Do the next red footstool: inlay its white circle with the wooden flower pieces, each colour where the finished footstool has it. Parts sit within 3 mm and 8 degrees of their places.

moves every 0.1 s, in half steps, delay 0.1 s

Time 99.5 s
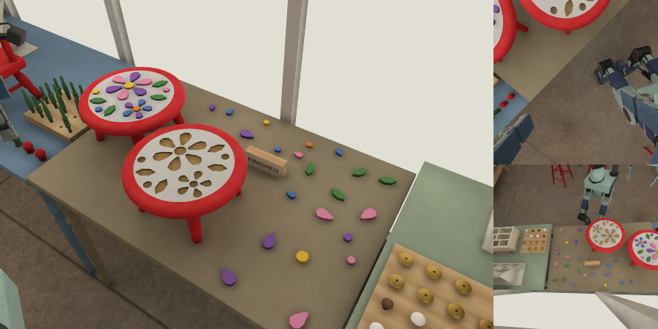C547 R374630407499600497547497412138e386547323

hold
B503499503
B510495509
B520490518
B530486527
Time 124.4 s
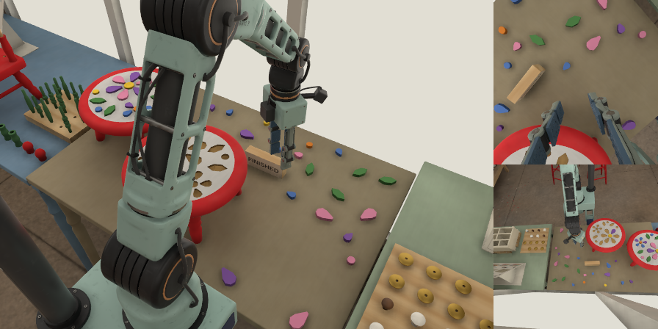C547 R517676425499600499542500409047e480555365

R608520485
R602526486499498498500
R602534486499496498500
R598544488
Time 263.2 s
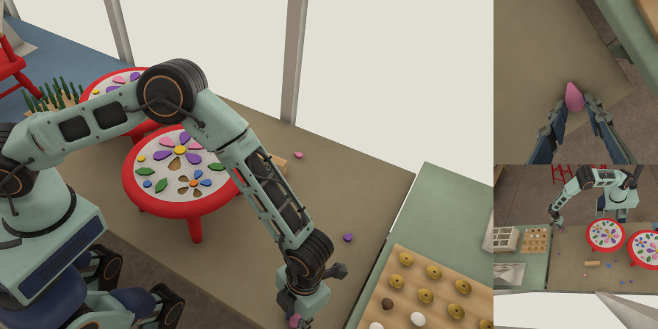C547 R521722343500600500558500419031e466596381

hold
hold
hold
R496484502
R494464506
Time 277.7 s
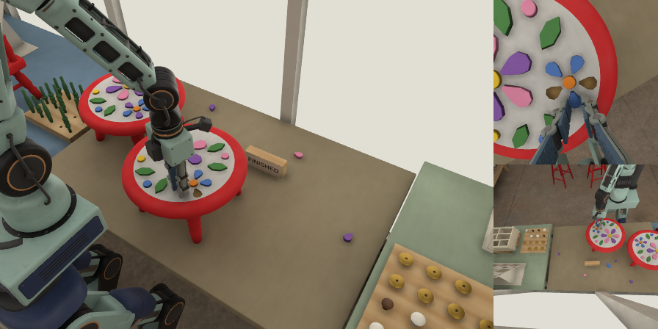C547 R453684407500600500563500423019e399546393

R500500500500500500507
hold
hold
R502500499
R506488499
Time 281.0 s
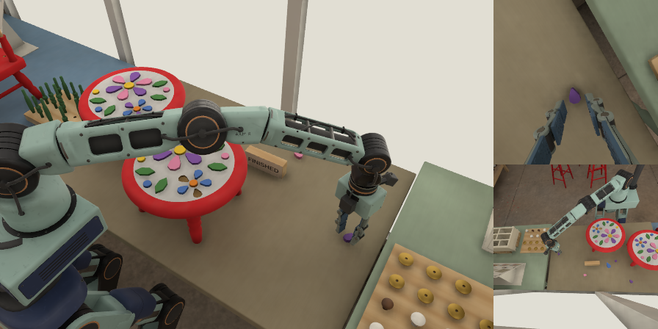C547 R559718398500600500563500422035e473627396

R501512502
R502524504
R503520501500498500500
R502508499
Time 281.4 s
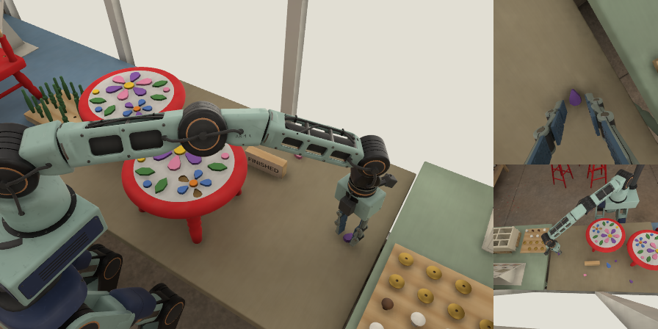C547 R559721398500600500563500422035e473631396

R500502500
hold
hold
R500500500500500500464
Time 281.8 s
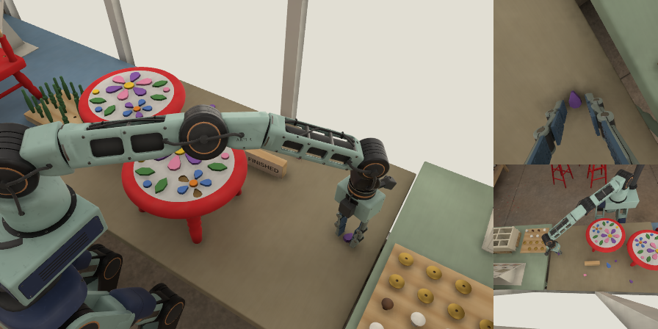C547 R559722398500600500564500423035e473631396

hold
hold
hold
hold
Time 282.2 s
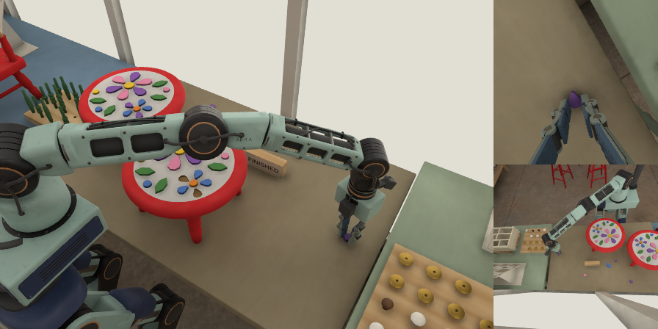C547 R559722398500600500564500423020e473631396

hold
hold
hold
R498484501
R494464501500498500500
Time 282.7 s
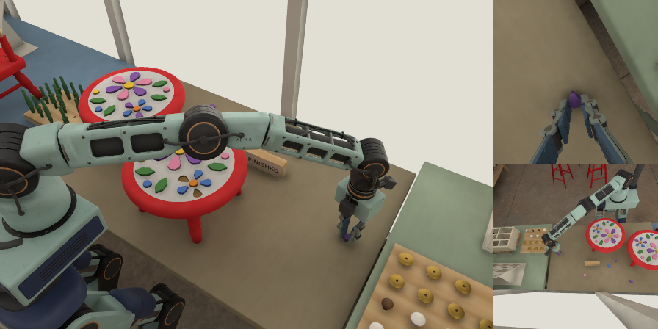C547 R559722398500600500564500423019e473629396

R480438502500494500500
R469422501500488500500e473398535
R462406502500480500500
R458404502498474501500
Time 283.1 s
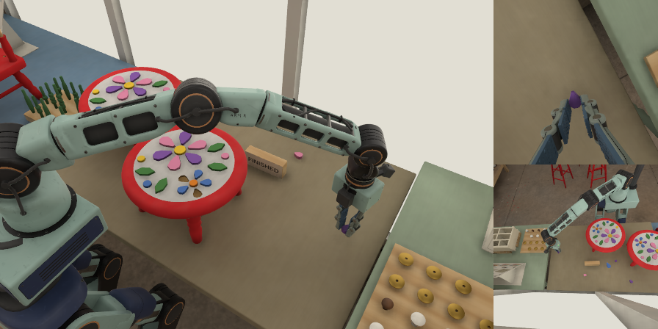C547 R554707399502600501569499427019e468608402

R454404502499470503500
R447408504497466504500
R438416504497464504500
R425428504499464503500
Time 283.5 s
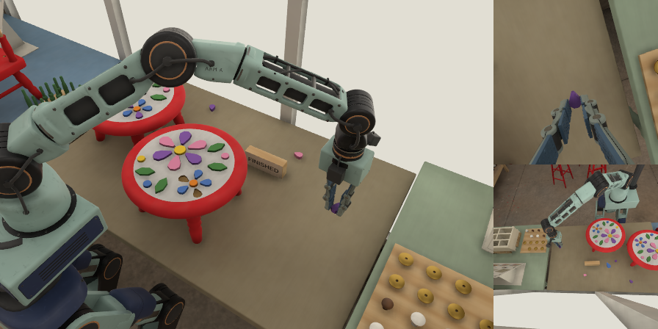C547 R543687399502600500584499446019e457587404

R413442504499464503500
R405456506499464503500
R400472509499464503500
R396482506499464503500
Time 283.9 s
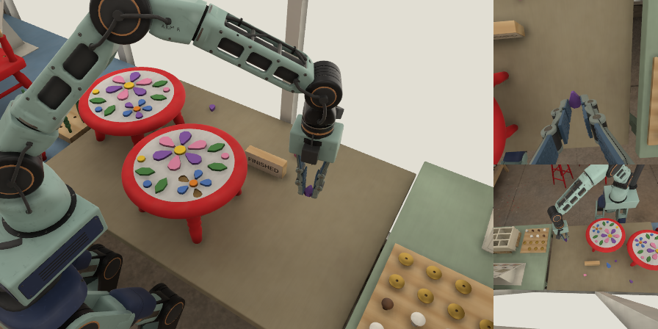C547 R524675401502600501596499471019e440567403

R395492504499464503500
R395498507499462503500
R396502506497464504500
R396502506499464503500
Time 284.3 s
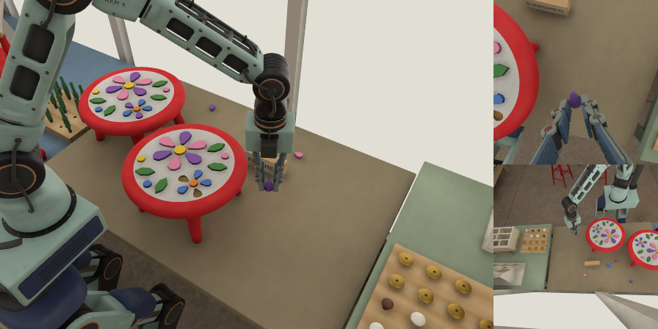C547 R501674402501600501600499499019e424555399

R395504507499464503500
R395506507498466501500
R404508507498472501500
R412512505499476503500
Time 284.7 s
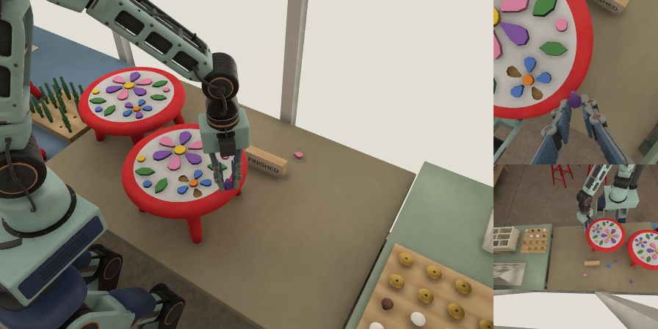C547 R478675403501600500597499524019e408548393

R434516504501482502500
R456516503501488502500
R478514501499494503500
R494512501
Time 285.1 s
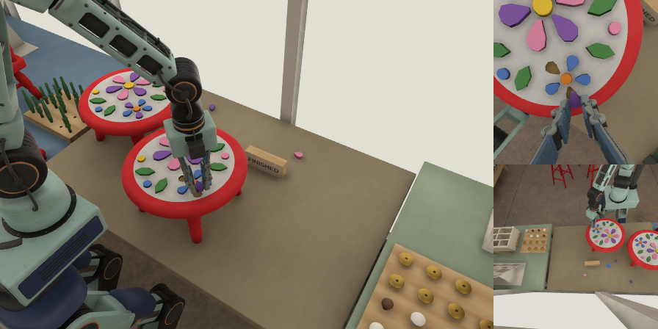C547 R464678404501600500593499536019e403547390

hold
hold
hold
hold
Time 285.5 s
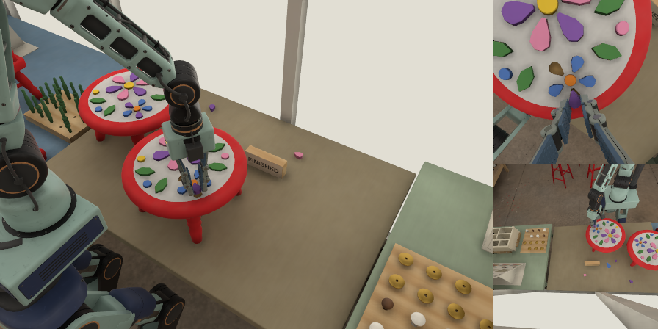C547 R464679404500600500593500536019e404547391

R500504500
R499510498
R499512498
R500510500
R500510500
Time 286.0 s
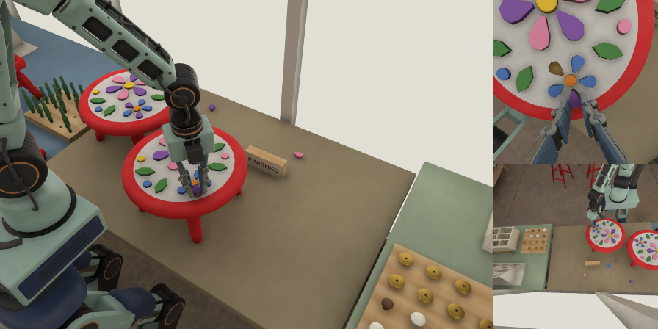C547 R464681404500600500593500536019e405547392

R500512500
R500510500
R500510500
hold
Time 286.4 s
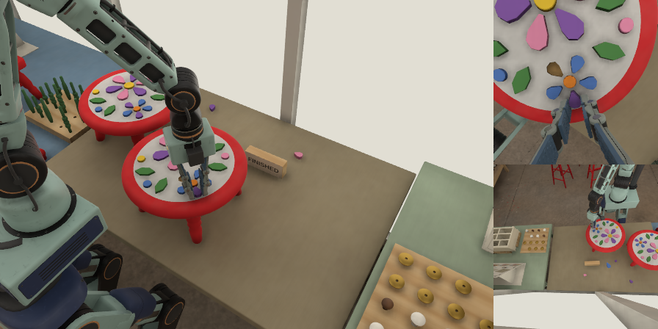C547 R464683404500600500593500536019e407548393

hold
R500502500500500500510
R500502500500500500507
hold
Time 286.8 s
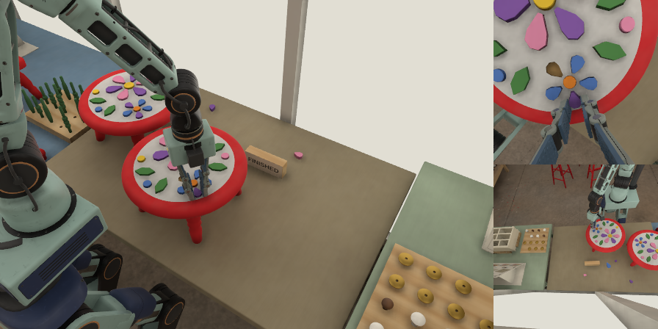C547 R464684404500600500593500536025e407548393

hold
R497498499
R497484499
R499470503500500500509
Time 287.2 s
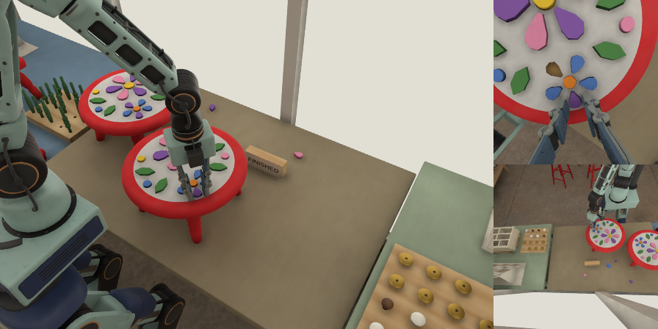C547 R464683404500600500593500536026e406548392

R502466520500502500500
R501472540
R500482571500504500500
R498490592500506500500
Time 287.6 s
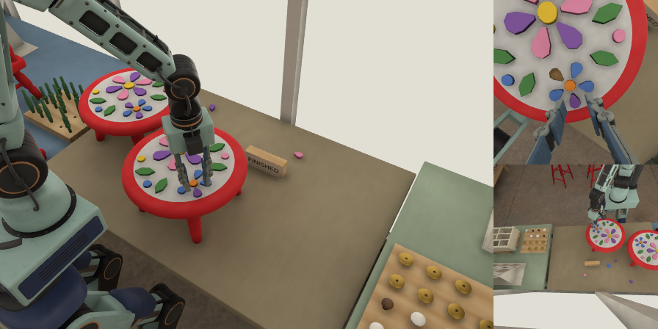C547 R464676410500600500594500535036e402547392

R500496605500506500500
R498498606502508499500
R497498608503508501500
R497498608503508501500e513516554
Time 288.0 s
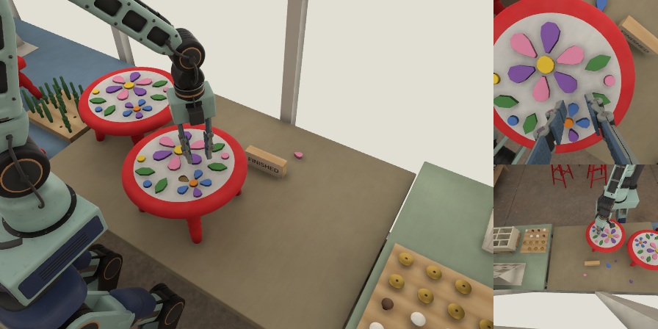C547 R464675433500600499595500530036e406549401

R499500607500510500500
R499500607502510499500
R499500607502510499500
R497502608502508499500
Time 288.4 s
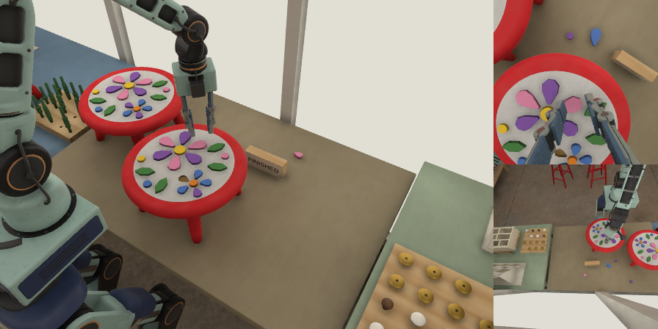C547 R463675454500600499597500524036e408553411

R497506608502508499500
R498508606502508499500
R499512607503508501500
R498516606503510501500
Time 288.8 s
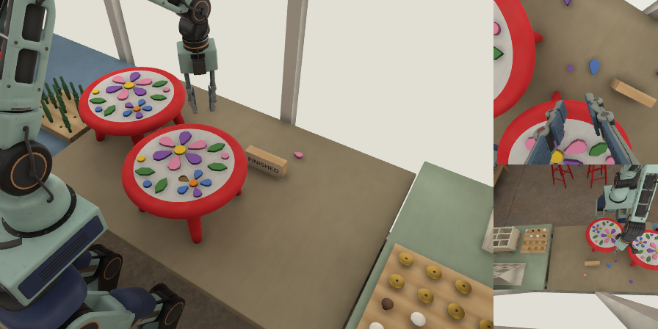C547 R463677481500600499599500516036e412563428

R498522606502510499500
R497528604502508499500
R499536598502508499500
R500544593502508499500
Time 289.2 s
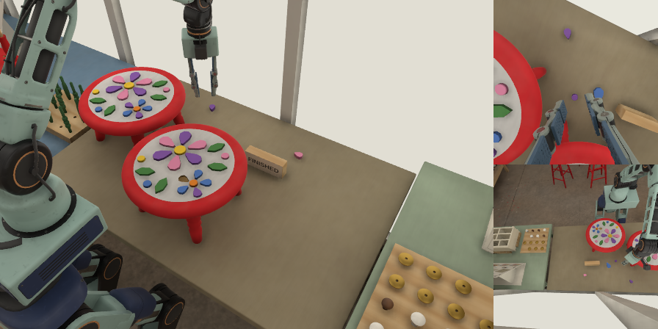C547 R462682504500600499600501509036e415576443

R498558590502510499500
R501570581504510498500
R500580571504508498500
R499588562502506499500
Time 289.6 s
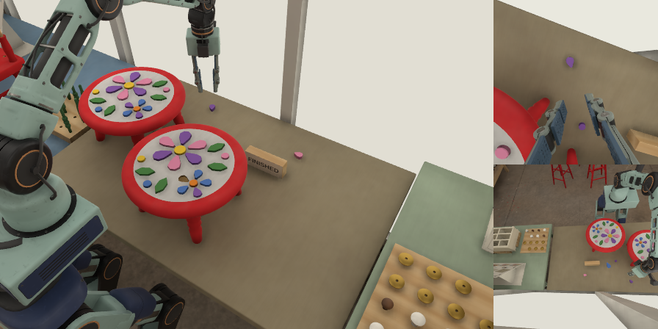C547 R462695523500600499600500502036e418597456

R500588555502506499500
R502580546504506498500
R501564536
R502546524
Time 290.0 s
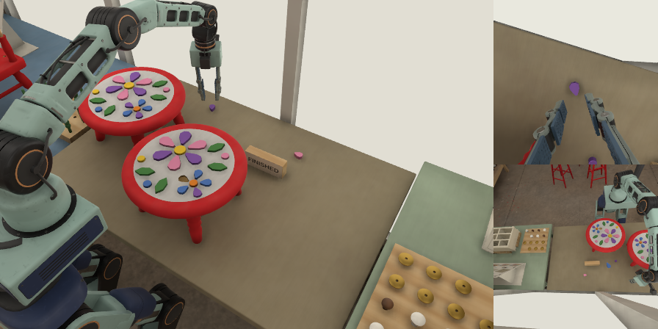C547 R461714534500600499600500498036e421619462

R504526512
R505514504
R503506501
hold
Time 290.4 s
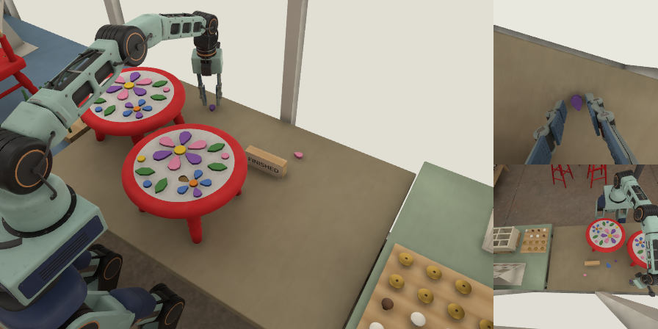C547 R462719537501600500600499498035e421623463

R500500500500502500500
hold
hold
R501510502
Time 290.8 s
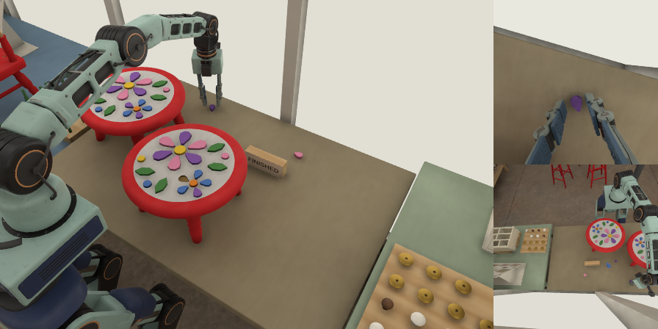C547 R462719537500600500600500497036e421624463

R502518504
R501518502
R500508500
hold
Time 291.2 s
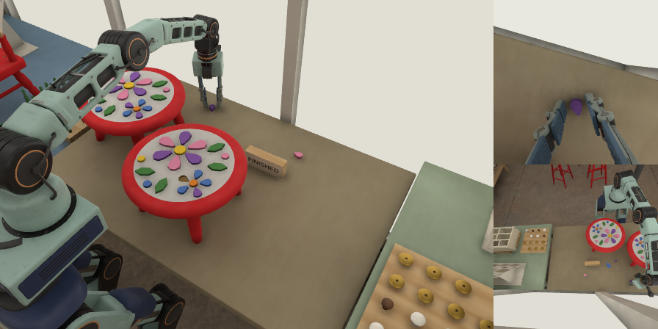C547 R462722537500600500600500497035e422627463

hold
hold
R500500500500500500464
hold
hold
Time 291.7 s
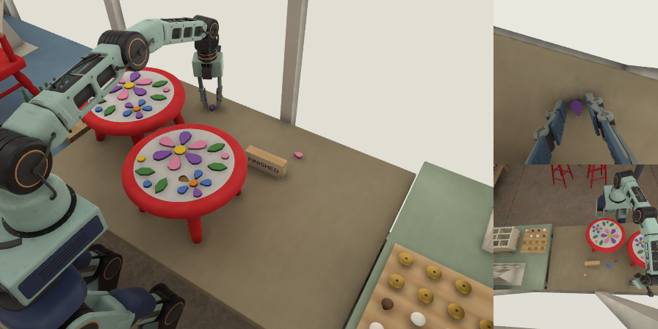C547 R462722537500600500600500497029e422627463

hold
hold
hold
hold
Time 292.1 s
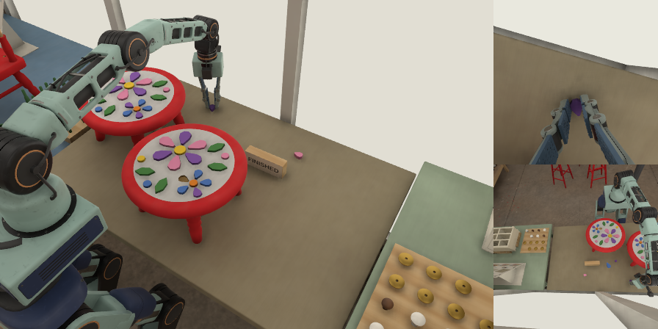C547 R462722537500600500600500497019e422627463

hold
R499484498
R500464491500498500500
R498436479500494500500
R497416465500492500500
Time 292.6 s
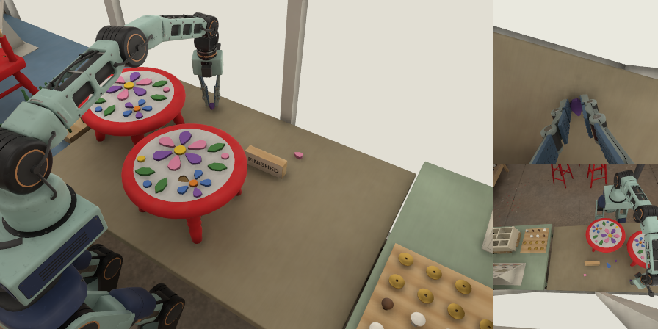C547 R462717536501600500600499498019e421617462

R498402458500488500500e481392474
R496398454498484501500e481402469
R495400453496482502500
R497402452496478502500
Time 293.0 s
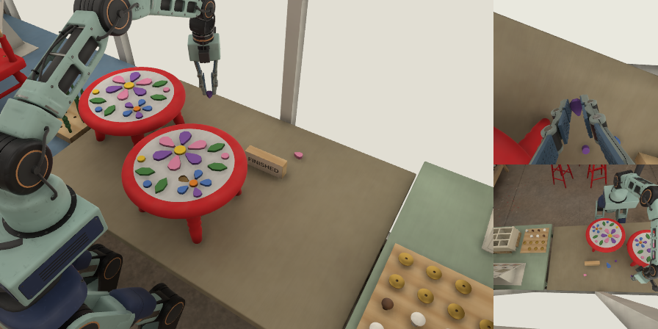C547 R461696527501600501600499508019e417593454

R497404445498476501500
R494410439498476501500
R494416430498474501500
R495430419496474502500
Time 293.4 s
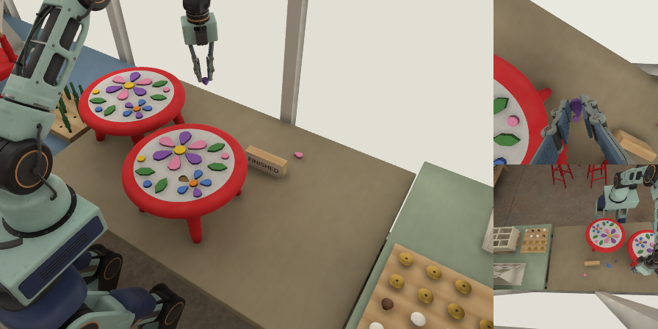C547 R460675514501600501596499526019e414574441

R494456405496476502500
R492480397498476501500
R492496393498474501500
R494504392498474501500
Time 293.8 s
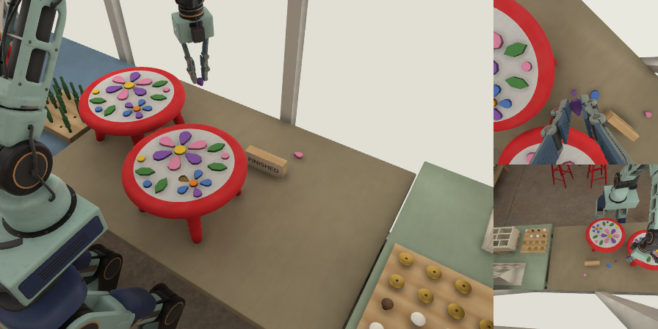C547 R459667495500600501591499542019e411563429

R493510390498476501500
R491510391498476501500
R491512391497474499500
R491514391497474499500
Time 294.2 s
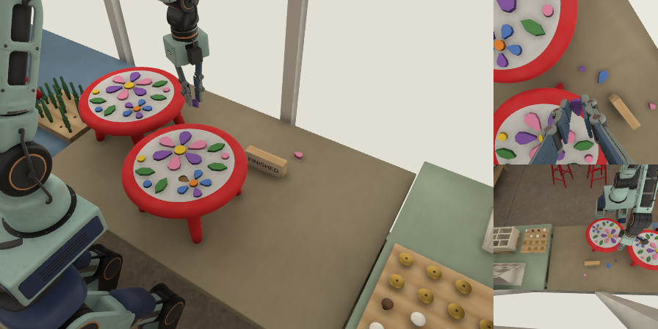C547 R457668471500600501581499559019e407554413

R492516393498476501500
R493516390498476501500
R492516393498478501500
R491516396498478501500
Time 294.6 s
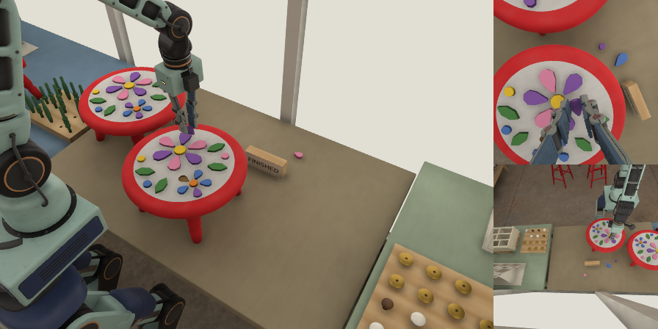C547 R455672444500600501566499575019e401548397

R493518399498482501500
R494518405497486499500
R494516426497490499500
R496514450498492501500
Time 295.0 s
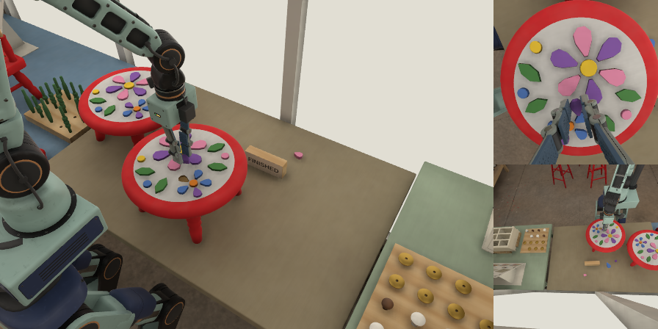C547 R453676423500600501556499583019e397546390

R498512476
R499510494
R500506500
hold
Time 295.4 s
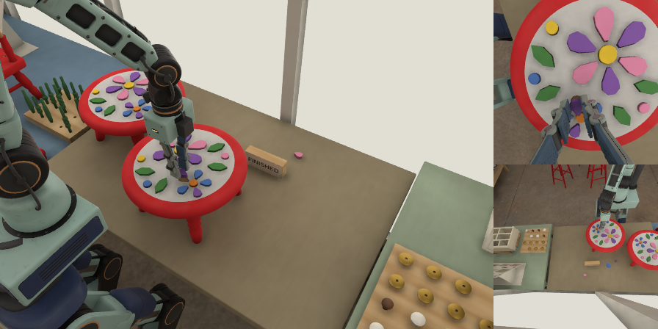C547 R453679418500600500554500584019e398546390

hold
R500506500
R501512502
R501514502
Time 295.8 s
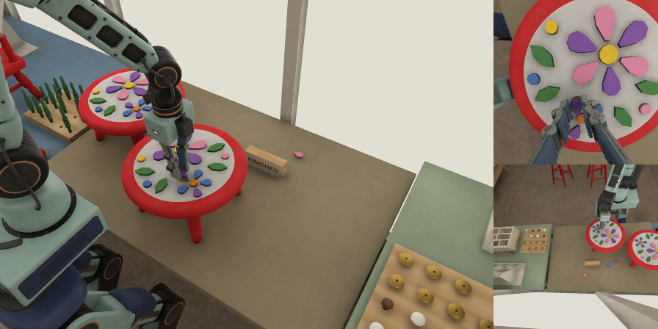C547 R453680418500600500554500584019e399546391

R500512500
R499510498
R500510500
R500510500
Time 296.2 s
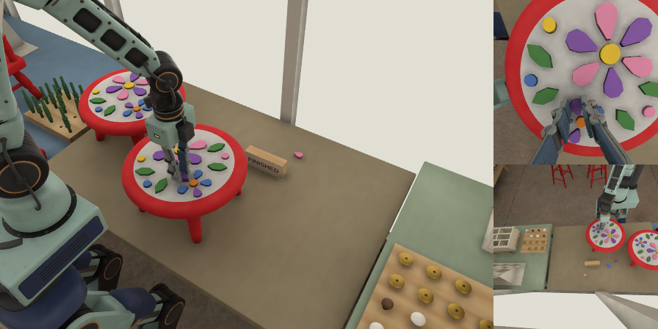C547 R453683418500600500554500584019e401547392

R500508500
hold
R500502500
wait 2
R500502500500500500510
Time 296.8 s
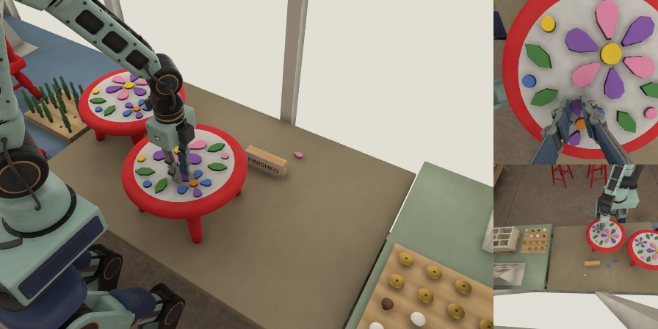C547 R453684418500600500554500584019e402547393

R500502500500500500507
hold
hold
R500492500
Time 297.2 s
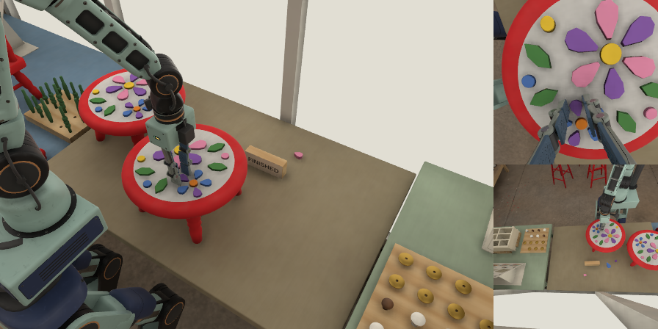C547 R453684418500600500554500584026e402547393

R499476498
R500450500500500500540
R503420501500500500540
R505404502500500500540
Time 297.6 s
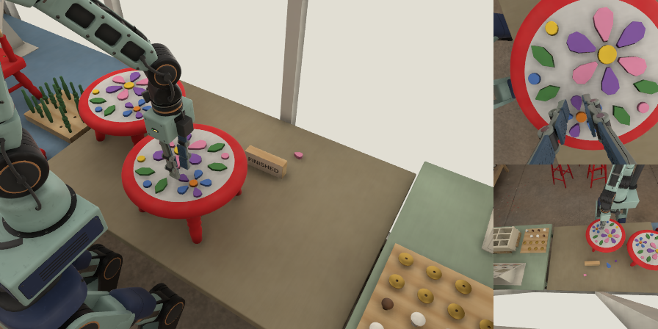C547 R453673418500600500554500584034e394545387

R506404503500500500540
R508416507498500501540
R510436506498500501540
R507458505498500501540
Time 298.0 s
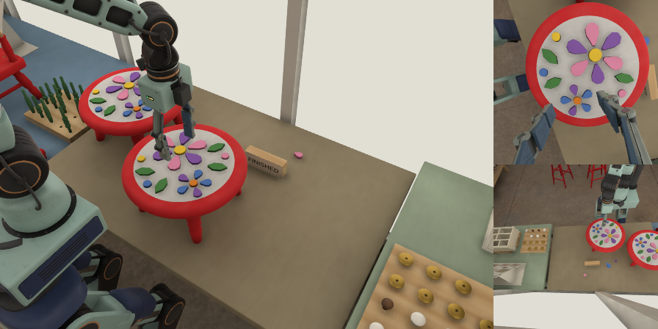C547 R455655419501600500554500584089e386544381

R504478503500500500540
R503490501500500500535
hold
hold
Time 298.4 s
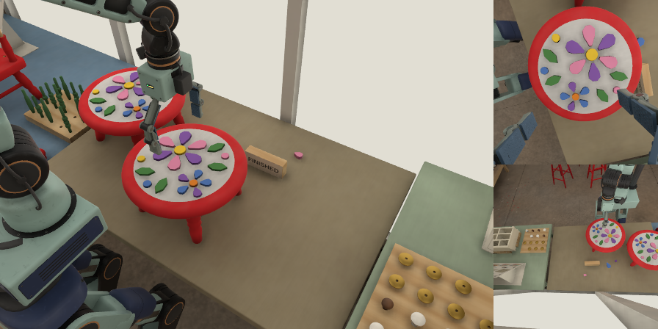C547 R455651419501600500554500584138e385544380

hold
hold
hold
hold
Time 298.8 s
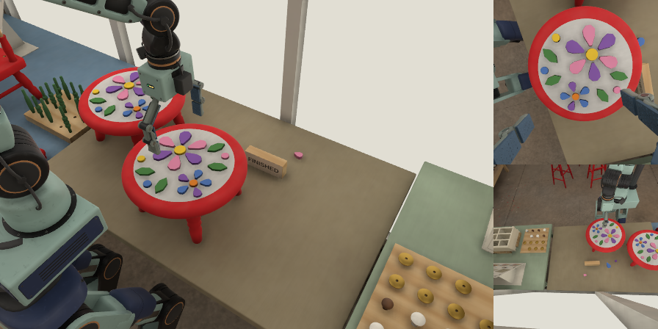C547 R455651419500600500554500584138e385544380

hold
hold
hold
hold
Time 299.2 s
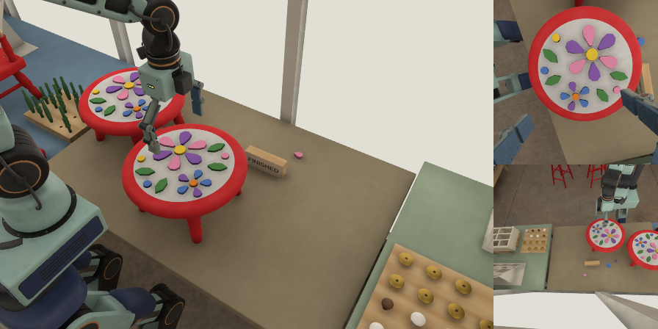C547 R455651419500600500554500584138e385544380

done
